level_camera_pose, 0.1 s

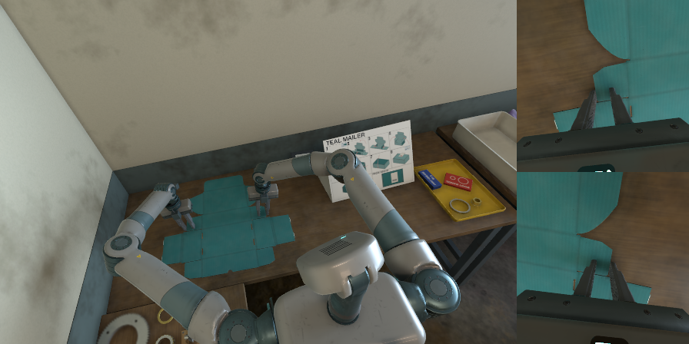R -101 1086 814, -10 100 -1, 98 10 14, 29. L -450 1086 759, 9 100 2, 99 -9 15, 29. Base. Camera 1101, -8 71 70, 99 11 0
R475772453490600499598510514029 L388772440509600502599491515029 B500500500

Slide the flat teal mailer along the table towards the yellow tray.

R487772454490599499598510515028 L401772441510599502598489515028
